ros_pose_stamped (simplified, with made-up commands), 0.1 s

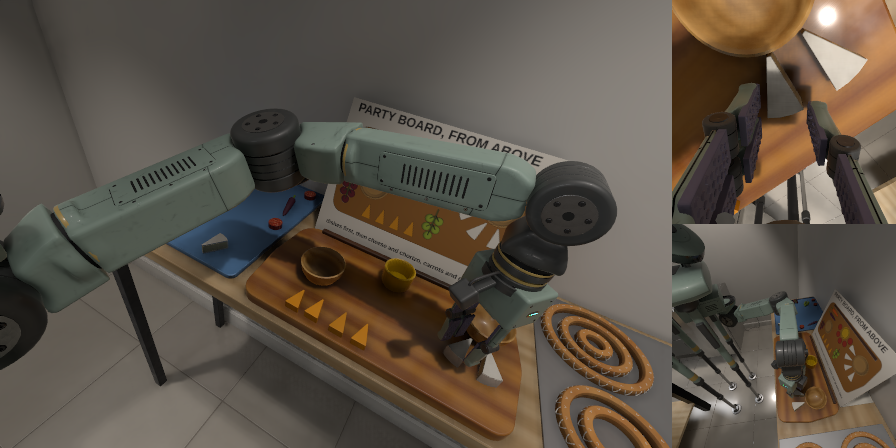R 369 -562 70, 0 1 -100, -88 -48 0, 33. Base. Camera 83 -346 435, 81 1 -58, 13 -98 16
pose: {position: {x: 0.3689, y: -0.5623, z: 0.0695}, orientation: {x: -0.860, y: 0.511, z: 0.002, w: 0.002}}
gripper: {position: 0.0335}
base: {forward: 0.0000, left: 0.0000, turn_left: 0.000}

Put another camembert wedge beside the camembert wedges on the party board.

pose: {position: {x: 0.3771, y: -0.5408, z: 0.0885}, orientation: {x: -0.869, y: 0.495, z: 0.001, w: 0.002}}
